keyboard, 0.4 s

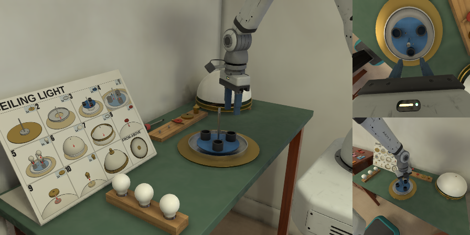R 182 364 1000, -1 100 1, -37 -1 93, 46. Base. Camera 497, 0 37 93, 100 1 0

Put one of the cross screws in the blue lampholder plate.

> a42 r29 w11 k1 q3 j2 x7
